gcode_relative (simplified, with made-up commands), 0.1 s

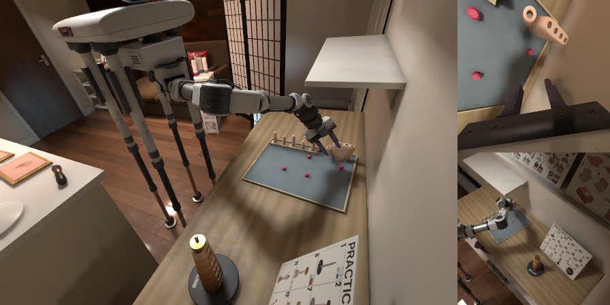R 842 228 134, 60 8 -80, 53 71 46, 44. Base. Camera 1012 -512 680, -57 56 -60, 76 63 -14

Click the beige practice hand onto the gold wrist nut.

G91 G1 X1.5 Y9.2 Z-1.0 A-2.5 B-0.7 C3.1 S43.6
